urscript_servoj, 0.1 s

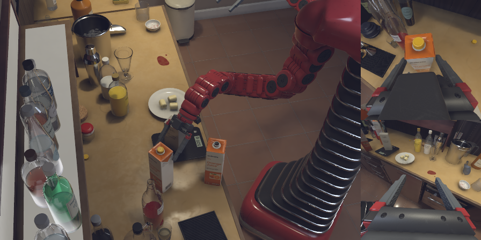R joints 78 18 -33 11 33 -37 104, 647 -195 277, 30 84 -46, 94 -33 1, 80. L joints 56 9 -26 28 -66 -28 0, 432 648 195, 13 71 -69, 98 -19 0, 80. Torso joints 820. Camera -144 1464 1522, 35 -56 -75, -85 -53 0
servoj([1.3606, 0.3104, -0.5676, 0.1945, 0.5710, -0.6497, 1.8194]) # right
rq_move(0) # right
servoj([0.9853, 0.1619, -0.4612, 0.4870, -1.1476, -0.4820, 0.0056]) # left
rq_move(0) # left
set_torso([0.820])

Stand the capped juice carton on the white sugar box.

servoj([1.3605, 0.3106, -0.5673, 0.1943, 0.5720, -0.6495, 1.8191]) # right
servoj([1.1097, 0.1587, -0.4556, 0.4411, -1.0662, -0.4514, 0.0722]) # left
